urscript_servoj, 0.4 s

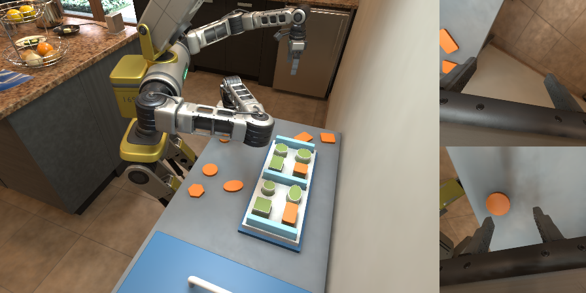R joints 85 11 -96 118 -98 86 35, 273 19 68, 0 -1 -100, 96 -29 0, 64. L joints 98 41 -82 71 91 -105 31, 535 276 232, 0 0 -100, 0 100 0, 110. Torso joints 355. Base. Camera 266 -842 767, -3 74 -68, 100 4 0
servoj([1.4779, 0.1886, -1.6821, 2.0676, -1.7106, 1.5071, 0.6124]) # right
rq_move(106) # right
servoj([1.7128, 0.7096, -1.4242, 1.2375, 1.5962, -1.8319, 0.5408]) # left
rq_move(0) # left
set_torso([0.355])
set_base([0.000, 0.000, 0.0000])

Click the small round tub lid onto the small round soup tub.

servoj([1.4441, 0.1102, -1.7108, 2.0604, -1.7510, 1.4963, 0.6853]) # right
set_base([0.000, 0.000, -0.0001])
